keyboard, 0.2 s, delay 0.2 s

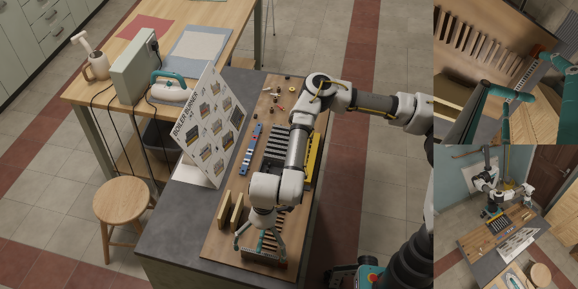R 60 1136 597, 0 100 0, -31 0 -95, 133, tips 0 53 154, 72 41 199, -72 41 200. Base. Camera 1202, -6 74 67, 100 7 0

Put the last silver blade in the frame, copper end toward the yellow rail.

> x25 index -4 -2 0 middle 3 -2 0
